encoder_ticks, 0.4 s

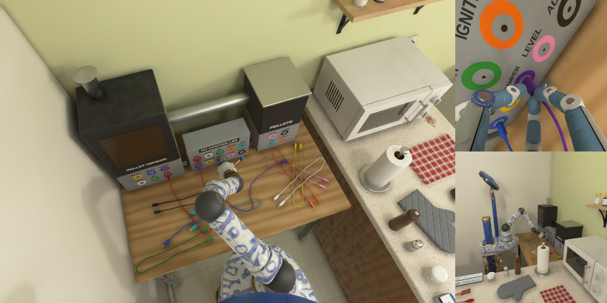R joints -36 53 -41 119 -23 -37 -132, 638 11 67, 76 -1 -65, -65 0 -76, 9, tips 0 -16 147, 7 9 147, -6 9 147. Torso joints 588. Base. Camera 9 180 1335, 47 -15 -87, -32 -95 -1
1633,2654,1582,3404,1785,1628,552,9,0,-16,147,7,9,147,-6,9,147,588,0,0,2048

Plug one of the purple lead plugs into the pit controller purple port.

1634,2663,1581,3400,1795,1615,550,13,0,-18,147,16,11,146,-16,10,147,588,0,0,2048
